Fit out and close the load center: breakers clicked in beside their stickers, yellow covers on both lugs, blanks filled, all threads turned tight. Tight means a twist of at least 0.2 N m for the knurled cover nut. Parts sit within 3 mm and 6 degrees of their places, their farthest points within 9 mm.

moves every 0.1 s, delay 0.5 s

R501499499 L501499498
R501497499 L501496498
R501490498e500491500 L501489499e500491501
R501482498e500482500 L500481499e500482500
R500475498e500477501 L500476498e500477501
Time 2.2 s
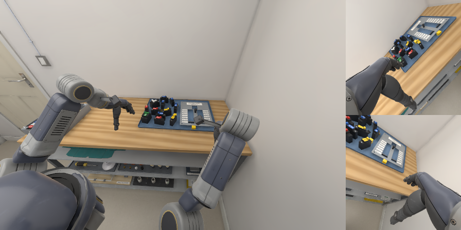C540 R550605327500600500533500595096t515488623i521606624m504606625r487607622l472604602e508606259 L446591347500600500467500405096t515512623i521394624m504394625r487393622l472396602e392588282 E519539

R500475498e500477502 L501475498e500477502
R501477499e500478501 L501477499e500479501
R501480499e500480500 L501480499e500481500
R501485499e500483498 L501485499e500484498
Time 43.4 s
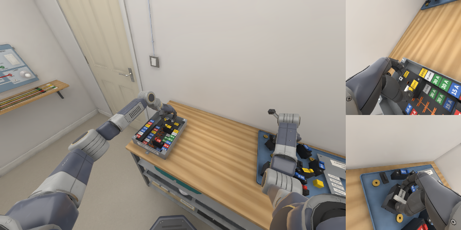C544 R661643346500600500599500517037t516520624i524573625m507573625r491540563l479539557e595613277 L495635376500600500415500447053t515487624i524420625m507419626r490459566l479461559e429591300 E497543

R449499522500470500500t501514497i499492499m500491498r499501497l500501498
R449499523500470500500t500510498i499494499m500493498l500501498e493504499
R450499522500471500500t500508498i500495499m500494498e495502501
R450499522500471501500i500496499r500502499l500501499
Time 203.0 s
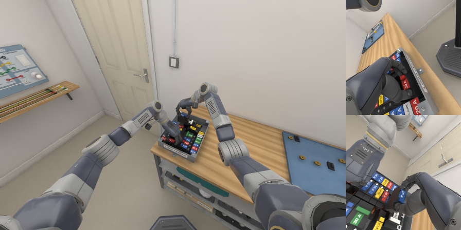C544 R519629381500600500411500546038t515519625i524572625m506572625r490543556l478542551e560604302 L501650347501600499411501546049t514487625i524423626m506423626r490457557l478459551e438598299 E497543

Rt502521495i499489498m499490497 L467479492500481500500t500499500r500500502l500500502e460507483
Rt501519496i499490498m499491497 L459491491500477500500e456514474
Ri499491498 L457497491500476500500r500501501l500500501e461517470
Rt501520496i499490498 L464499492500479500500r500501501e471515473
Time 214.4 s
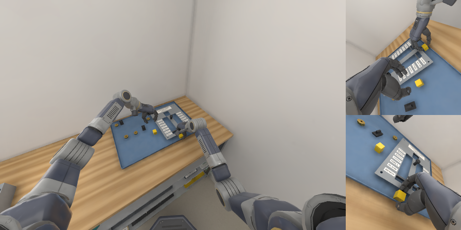C544 R517662367500600500453500588034t515522625i524571625m506572625r490540566l478539560e557630274 L466636376500600500412500452035t515478625i524428626m506428625r490460566l479461560e417595293 E497543

Rt500506500i500495500m500495500 L510499499
Rt500505500i500495500m500495500 L508499499500501500500
Rt500505500i500498500m500495500 L505499499
Rt501515495i499492498m500493497r500500498l501500498
Rt503531487i498485494m499487493r500500497l501500497 L500499499
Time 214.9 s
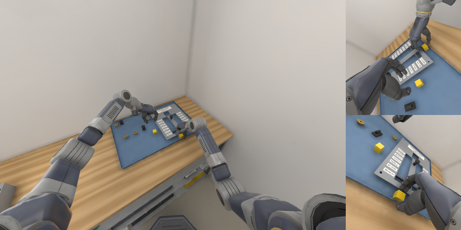C544 R517661367500600500453500588029t515525625i524569625m506570625r490540566l478539560e558630275 L468636376501600500412500453035t515478625i524428626m506428625r490460566l479461560e419595294 E497543

R500498499t504537481i497481492m499484491
R500491499t504536482i497481492m499484492r500500497l501500497
R500481499t505538480i496479491m499482491r500500497
R500468499i497478491l501501497
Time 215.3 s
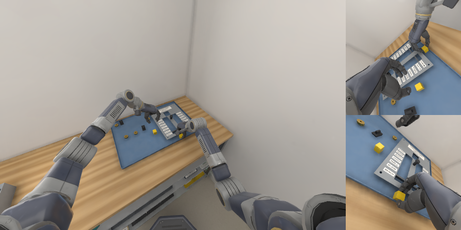C544 R517661367500600500453500588020t515529625i524563626m506564626r490540566l478539560e557630274 L470636376501600500411500454035t515478625i524428626m506428625r490460566l479461560e419595295 E497543

R500458499r500500497
R500452499t505536482i498479491m499483492l500500498
R500453498t505533485i496482493m499484493r500500497l500500498
R500462499t504529487i495484494m499486494l500500498
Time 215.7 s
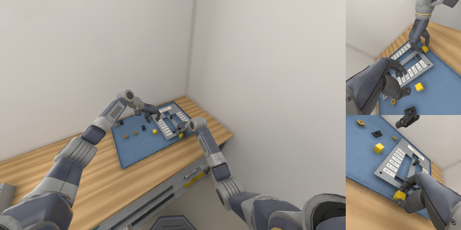C544 R517659367500600500453500588017t515532623i524563625m507564624r490540563l479539556e557629275 L470636376501600500411500454035t515478625i524428626m506428625r490460566l479461560e420595295 E497543

R501474499t504526489i496485495m499488495r499501498
R501486499t503524491i497486495m499489496l500501499
Rt503523491
Rt503526490i498484494m500488495r500501499
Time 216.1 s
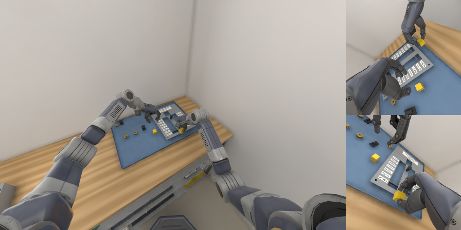C544 R517641367500600500453500588016t515532624i525562625m507564624r491540560l479539554e557625282 L470636376501600500411500454035t515478625i524428626m506428625r490460566l479461560e420595295 E497543

Rt503527489l500501499
Rt504529488i498483494m499486494r500501499
Rt504530487r500501499l500501499
R500500498t504531486i497482493m499485493
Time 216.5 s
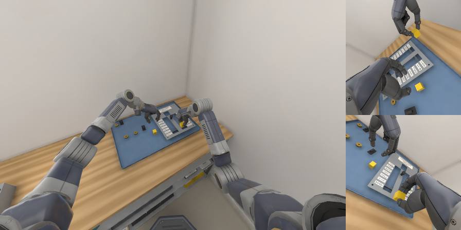C544 R517631367500600500453500588017t515531624i523563625m506564625r490541557l479540552e557622286 L470636376501600500411500454035t515478625i524428626m506428625r490460566l479461560e420595295 E497543

Ri497482493r500501499 L501499499
R500500499
hold
hold
hold
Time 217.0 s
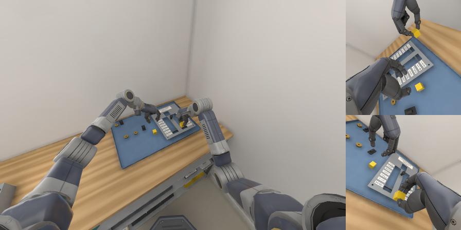C544 R517631367500600500453500588017t515531624i524563625m506564625r490542556l478541551e557623286 L470636376501600500411500454035t515478625i524428626m506428625r490460566l479461560e420595295 E497543

L500509498
Rt504530487m498486494 L500520498
L501532499
L500540499
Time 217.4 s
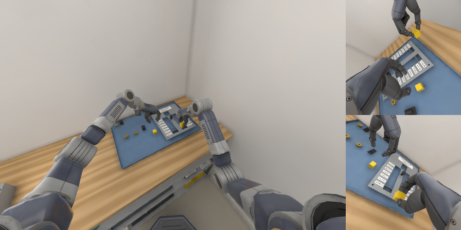C544 R517632367500600500453500588017t515531624i524563625m507564625r490543556l478542551e557623286 L470635376501600500411500454035t515478625i524428626m506428625r490460566l479461560e420595295 E497543

L500542498
L500537499
L500527499
L501517498
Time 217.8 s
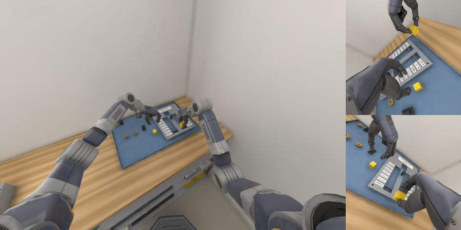C544 R517632367500600500453500588017t515531624i524563625m506564625r490543556l478542551e557623286 L470644376501600500411500454035t515478625i524428626m506428625r490460566l479461560e421598294 E497543

L500507498
hold
hold
hold
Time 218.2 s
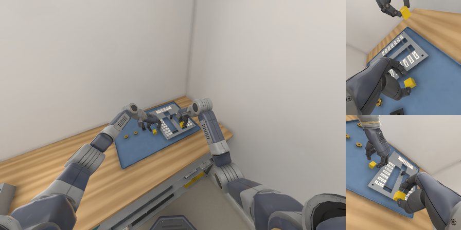C544 R517632367500600500453500588017t515531624i524563625m505564625r490543556l478542551e557623286 L470660376501600499411500454035t515478625i524428626m506428625r490460566l479461560e426603292 E497543

R509499499500495500500 Lt500494500i500505500m500504500
R519499500500489500500 Lm500510500
R530499502501482501500 L501499499t500494500i500506500m500505500
R537500502500476501500 Lt500495500i500506500m500505500
R542500502500473500500 Lt500498500i500503500m500501500
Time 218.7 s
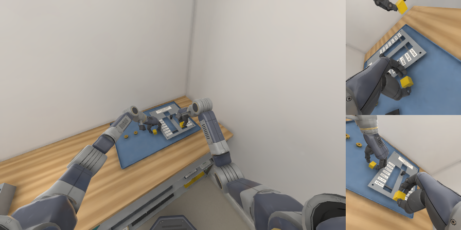C544 R517632367500600500453500588017t515531624i524563625m505564625r490543556l478542551e557623286 L470662376501600500411500454035t515478625i524428626m506428625r490460566l479461560e426604292 E497543

R542499502500472500500 Lt501484495i499507498m500509497r500500498l500500499
R541499503500473500500 Lt503468487i498514495m499516493r500500497l500500497
R538499502500475500500 L500498498t505460479i497519492m499520490e499495503
R530499501500480500500 L500491498t505462481m499520490r500500497
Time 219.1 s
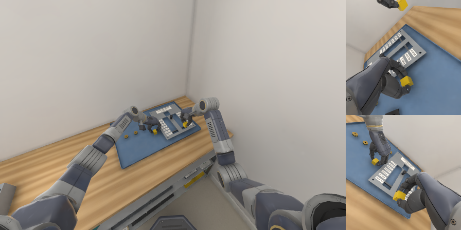C544 R527632368500600500436500577017t515531624i524563625m505564625r490543556l478542551e563621287 L470662376501600500411500454023t515472625i524434626m506435626r490460566l479461560e426604292 E497543

R520499500501487500500 L499481499t504462480i497521491m499522489r500500497l501500497
R509499499501493499500 L499467499t504463482i497521492
R502499499500498499500 L499457498t504466484i497520493m501520491r500500497
L497452497t502468486i497517494m506516493r500500497l500500498
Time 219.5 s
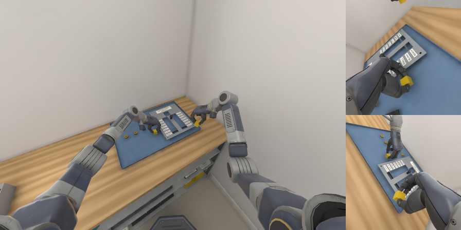C544 R544632369500600500411500545017t515531624i524563625m505564625r490543556l478542551e572613293 L470662376501600500411500454017t516468624i524436625m506436625r490460564l479461558e426603292 E497543

L492452496500501500500t499472488i498515495m505513494l500500498
L480461491t497478491i498512496m502511495r500499497l500500498e482486499
Rt503530487i497481492m500487494 L466474485500502500500t496483494i499509497m501508496l500499498
L456487481500502500500t496486496i499508498m501507497
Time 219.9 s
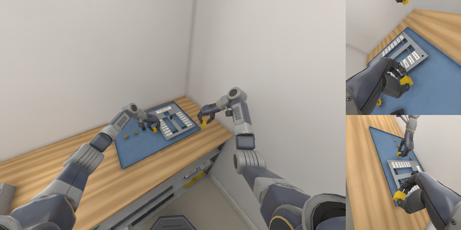C544 R552632370500600500404500529017t515531624i524563625m505564625r490543556l478542551e574609295 L470652376501600500411500454016t517469624i524436625m499439624r490460561l480461555e422600293 E497543

L452496480500502500500t498483494i499509497m501509496r499499499
R500499498 L451500479499503500500t501475491i498512496m500514494l500499500
Rt504532486i497481492m500486494 L452500480499503500500t503472489m499515493r499498499e480500482
L454500480500502500500t504468486i497513495m499518492l500499499e481500483
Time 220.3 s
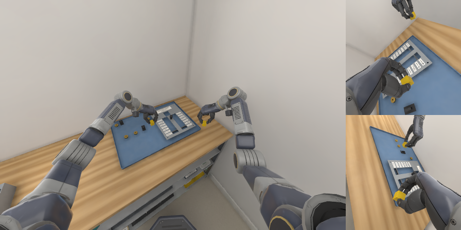C544 R552632370500600500404500530017t515531624i524563625m505564625r490543556l478542551e574609295 L464634373500600501411500455017t517469624i524436625m505438625r491460558l479461553e413595291 E497543

L456499481500502500500t505467486i497514495e484499485
L466499485t505466485i497515494m499519491
Rt505531487 L477499490500501501500
L489500494t505467486i498514495m499518492
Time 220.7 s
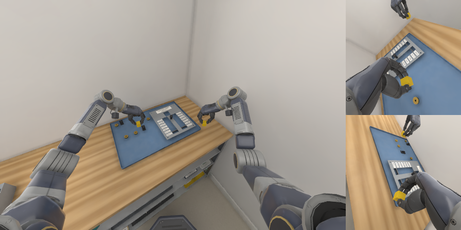C544 R552632370500600500404500530017t514531624i524562625m506564625r490543556l478542551e575610295 L443632365500600500409500458018t513470624i524438625m507436626r490459557l479459552e404598282 E497543

L497500498499501500500t504469487m501517492
Rt505530487i497482493m499487494 Lt504471488i499513496m501516493
Lt503473489i498512496m499515493
Rt505529488i497483493 Lt503476491i498510497m499513494
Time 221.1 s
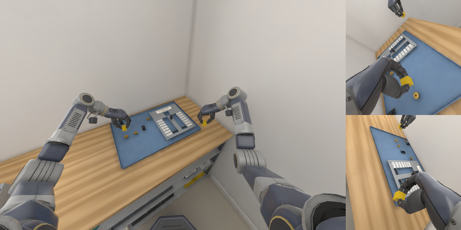C544 R552632370500600500405500530017t514531624i524562625m507564625r490543556l478542551e575610295 L427632358501600501408501460017t514469624i523438625m505437625r490458556l478459551e398598276 E497543

Lt502478492i498509497m499512495 B498504501
Rm499488495 Lt502479493 B495510502
L499499498 B492517503
L497499497 B489524504
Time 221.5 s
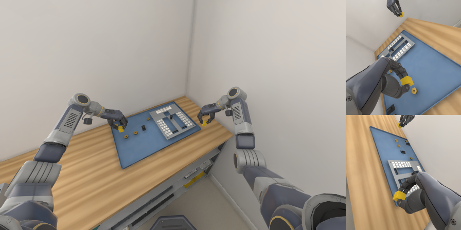C544 R552632370500600500405500530017t514531624i524562625m507564625r490543556l478542551e575610295 L424632357501600500408500461017t515469624i524438625m507437625r490457556l478459551e398598276 E497543

Lt502477492 B486531506
Lt502475491i498510497m499513494 B483538507
Lt503473489i498512496m499515493 B480543508
Lt503471489i498513496 B478548508
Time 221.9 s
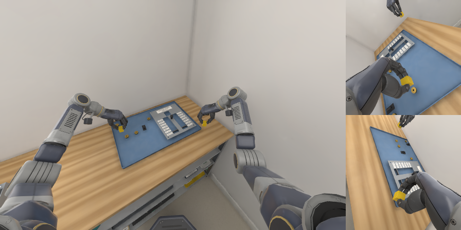C544 R551632369500600500404500530017t515531624i524562625m506564625r490543556l478542551e572610294 L424632357500600500408500461018t515470624i524437625m506437625r490457556l478459551e396597274 E497543

Lt503471488i498513495m500516493 B476552509
Lt503470488i498514495 B474556510
Lt503471488i498513495 B472559511
Lt503472489m498515493 B471562512
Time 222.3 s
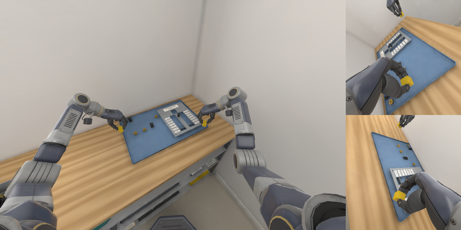C544 R552632369500600500404500530017t515531624i524562625m506564625r490543556l478542551e571610294 L424632357500600500408500461018t515470624i523437625m506437625r490457556l478459551e395598274 E497543

Lt503473490i499512496m498514494 B470564512
Lt502474491i499511497 B470564512
Rt506530488i496482493m499487495 Lm500513494 B470564512
Lt502475491 B471563512
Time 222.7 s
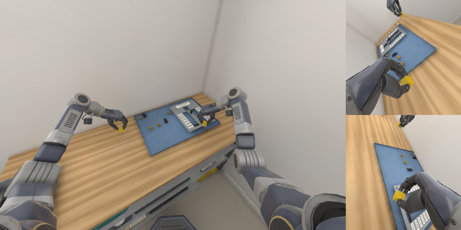C544 R552632370500600500405500530017t515531624i524562625m506564625r490543556l478542551e571610293 L424632357500600500408500461017t515469624i523437625m507438625r490457556l478459551e394598273 E497543

Lt502477492i499510497m500512495 B471562511
Lt502480493i499509497m499511495 B472559511
Rt503530488m500490496 Lt501482494i499508497m499510496 B474556510
Lt501483495i499507498m499509496 B476553510
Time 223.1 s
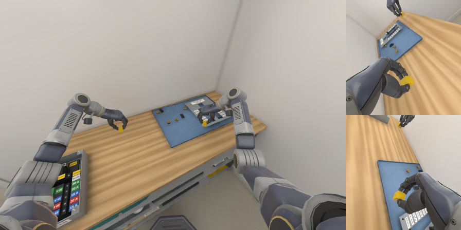C544 R552632370500600500405500530017t515531624i524562625m506564625r490543556l478542551e571610294 L425632357500600500408500461018t515470624i523437625m506438625r490457556l478459551e395598274 E497543

B478549509
Rt502528488i498482493 Lt502477492i499509497m499512495 B480543508
B483537507
B485531506
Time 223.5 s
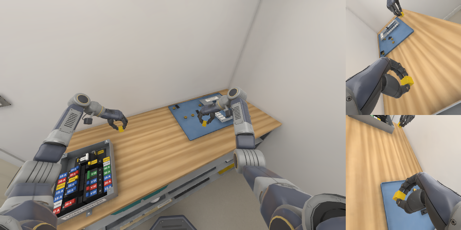C544 R552632370500600500405500530017t517530624i522563625m505562624r490543556l478542551e572610294 L425632357501600500408500461018t515470624i524437625m507438625r490457556l478459551e396598274 E497543

Lt502476492i498510497 B488524504
Rt502530488m500489495 Lt503475491 B492518503
Lm499513494 B496511502
hold
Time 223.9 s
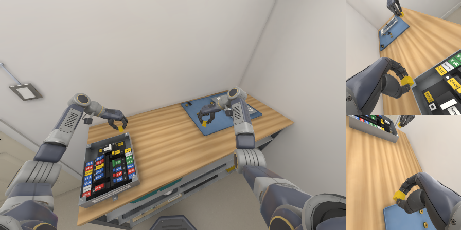C544 R552632370500600500405500530017t516530624i522563625m506563625r490543556l478542551e574609295 L425632358501600500408501461018t515470624i524437625m506438625r490457556l478459551e397597275 E497543

hold
hold
hold
hold
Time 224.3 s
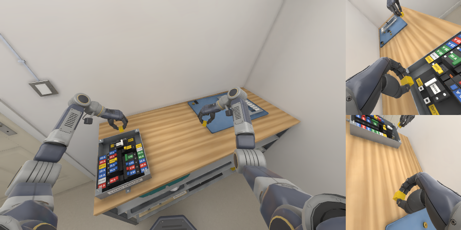C544 R552632370500600500405500530017t516531624i522563625m506563625r490543556l478542551e575609296 L425632358501600500408501461018t515470624i523437625m506438625r490457556l478459551e399598277 E497543

hold
hold
hold
hold
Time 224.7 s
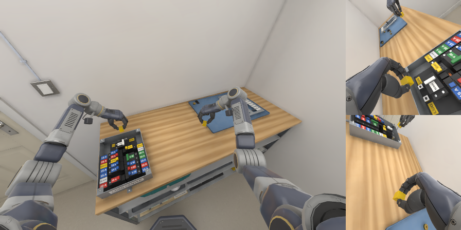C544 R552632370500600500405500530017t515531624i522562625m506563625r490543556l478542551e574610295 L424632357500600500408500461018t515470624i523437625m506438625r490457556l478459551e398597276 E497543

hold
L501509498500503500500t503470488i498514495m500515493
L501520498500507500500t505460479i497520492m499520489
L501529499500508500500t505459478m499521489
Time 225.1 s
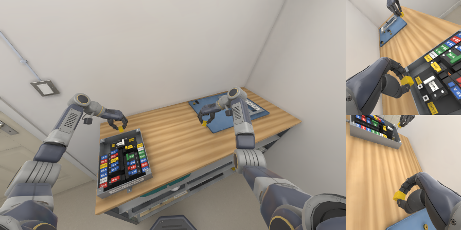C544 R552632370500600500405500530017t515531624i522562625m506563625r490543556l478542551e575610295 L425632357500600500408500461018t515470624i523437625m506438625r490457556l478459551e398598276 E497543

L501533499500506500500t505458478i498521491m500522489
Rt502529488i499482493 L501533499i498523491m505520490
L501530498
L500521498501501500500
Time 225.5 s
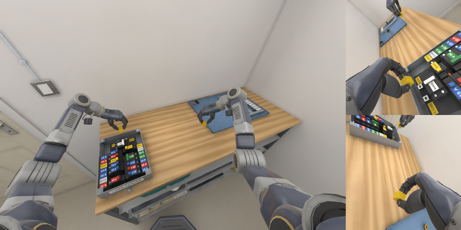C544 R552632370500600500405500530017t515531624i522562625m506563625r490543556l478542551e575610295 L425635357500600500407500464017t515469624i523437625m506438625r490457556l478459551e399599277 E497543

L500514498t502458478
L500509500
Rt504528489i497484494 L501507499t500459478
L501506499
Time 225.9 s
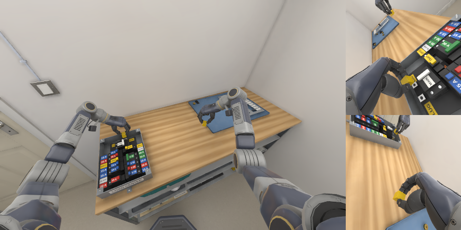C544 R552632370500600500405500530017t515531624i523562625m506563625r490543556l478542551e575610295 L425649357501600499404500471016t517469624i523436625m501439624r490457556l478459551e403603277 E497543

Lt499459478
hold
Lt498459478m505519490
hold
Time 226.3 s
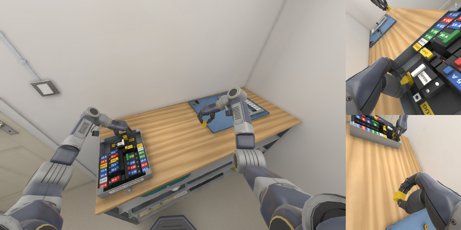C544 R552632370500600500405500530017t513531624i524562625m507564625r490543556l478542551e575610296 L425655358501600500404501472016t518469624i521436625m500441624r490457556l478459551e404604278 E497543

Lt496459478
Rt505527489m499489495 L500503498m497519490
L500500498500500500500t500458478i499519492m496518491
L500501498i499520492m497519491
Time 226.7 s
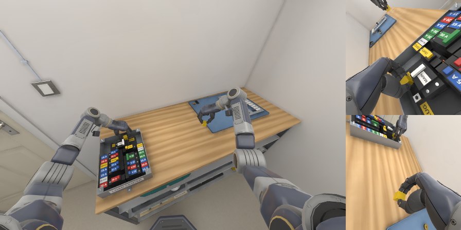C544 R552632370500600500405500530017t513531624i523562625m507564625r490543556l478542551e574609296 L425655358501600500404501472016t518469624i521436625m500441624r490457556l478459551e404604278 E497543

Rt505528489i498483493m499488495 L500502499500499500500t502458479m500521489
L500504499500498499500
Rt505529488i497483493 L500505498500498498500i497519492m497520490
L500506497499497499500
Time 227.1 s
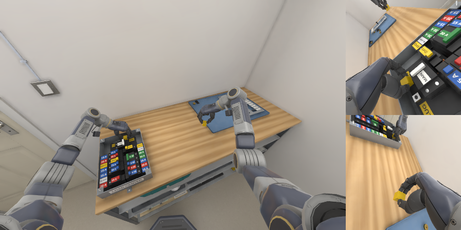C544 R552632370500600500404500530017t514531624i523562625m506564625r490543556l478542551e575609295 L425656357501600500404500472017t513470624i521438625m505439625r490457556l478459551e404604277 E497543

L501507497499497499500
L501507499499498500500t504458479m501521489
Rt505531487i498482493m500487495 L500504501500499500500i496520492m503522488
L500504501501499499500
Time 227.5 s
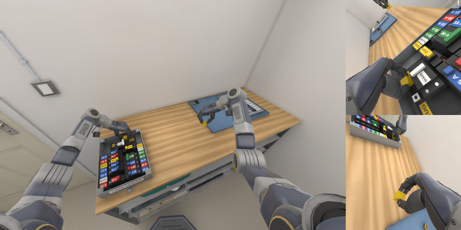C544 R552632370500600500405500530017t514530624i525562625m506564625r490543556l478542551e574610296 L425656358501600500405501469016t514470624i525438625m511439625r490457556l478459551e404605277 E497543

L500506501500500498500m505523487
L500508500500501498500t507459479i496515494
L501507500500502498500
Rt505529488i498483493m499488494 L501505501t509460479i497508496
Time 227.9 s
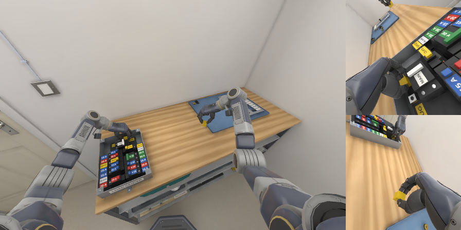C544 R552632370500600500405500530017t515531624i523562625m506563625r490543556l478542551e574609296 L425658357502600498406501465016t511469624i525438625m500438625r490457556l478459551e405606276 E497543

L502507500500502499500
Rt504528489m499489495 L502508499501501499500
L502509498500501498500
L501509498500500498500t510461479i497512494m499524488
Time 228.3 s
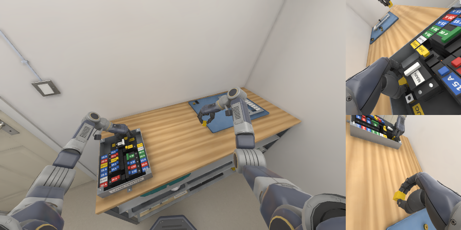C544 R552632370500600500405500530017t515531624i523562625m506563625r490543556l478542551e575609296 L425660356505600499406504467011t510467623i524446623m506436626r490457556l478459551e405607276 E497543

Rt504529488m500489495 L502510498500500498500
L502510498
L502510499501501499500
L501510498500501499500
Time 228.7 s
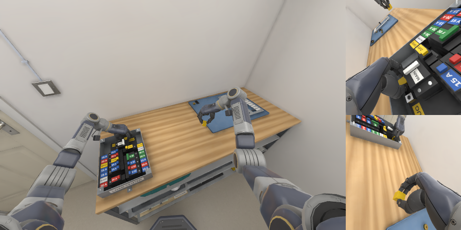C544 R552632371500600500405500530017t515530624i524562625m506563624r490543556l478542551e574609297 L425661356507600500405506468011t510466623i524446623m506435626r490457556l478459551e405607277 E497543

L501511498498500498500
L501511499496499498500
L501511499495499499500
L501511498495500500500
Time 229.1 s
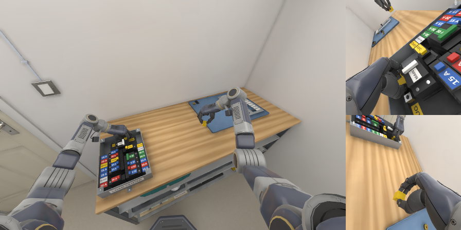C544 R552632371500600500405500530017t515530624i524562625m506563624r490543556l478542551e574609297 L424661356509600501406509468010t510466623i524446622m500436626r490457556l478459551e405608276 E497543

L501511497
L500500500501500500500
hold
Li497509496
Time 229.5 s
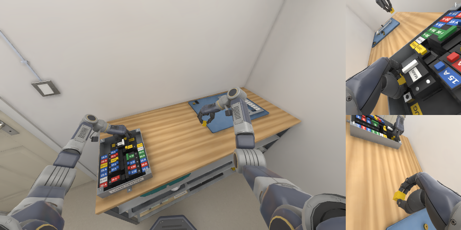C544 R552632371500600500405500530017t515530624i524562625m506563624r490543556l478542551e574609297 L424661356512599498406510468010t509465622i524446622m500435626r490457556l478459551e406606279 E497543

L500501500
hold
L500499500500500500500
hold
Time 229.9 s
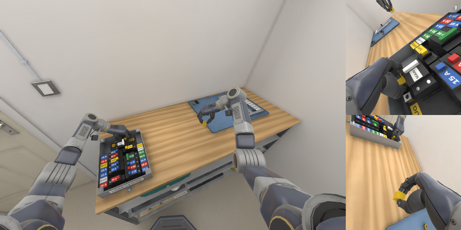C544 R552632370500600500405500530017t515530624i524562625m506563624r490543556l478542551e574609296 L424661355511599496406510468009t510465622i524448622m500435626r490457556l478459551e406606278 E497543

hold
hold
Lt507474490i499507497m505519492
L500500500t502494498i500502499m502504499
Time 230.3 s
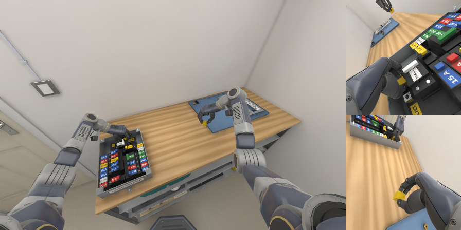C544 R552632370500600500405500530017t515530624i524562625m506563624r490543556l478542551e574609296 L424661355512599497406510469009t509465622i523447622m499435626r490457556l478459551e406606278 E497543

Lt500501500i500499500m499499500
R500500499 Lt500502500i500498500m498498500
Lt500503500i500496500m498497500
Lt501507500i500493500m500496499r500500501l500500501
Lt503507501i500488502m503496499r500500503l500501503
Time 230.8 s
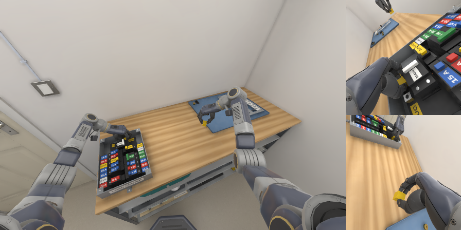C544 R552632370500600500405500530017t515530624i524562625m506563624r490543556l478542551e575609296 L424661355512599496405510469010t509465622i523447622m500434626r490457556l478459551e406606277 E497543

Lt504506501i500486503m505497499r500501503l501503504
L502496500501499502500t505504502i500484504m506500500r500502507l501502505
L503490501502499505500t506505502i500483503m504503500l500501503
L502481501503499507500i500489502m503504500r500500504l500500502
